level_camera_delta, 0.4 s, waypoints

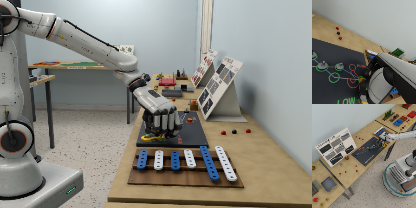R 26 361 968, 5 100 -3, 83 -5 -55, 12, tips 24 43 154, 25 89 157, 9 63 101, -14 60 90, -31 58 81. Base. Camera 372, 0 24 97, 100 -1 0

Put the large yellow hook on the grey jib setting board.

R499498500500500500499t501500501i500499500m499499505r500498503l501499503 B500500500
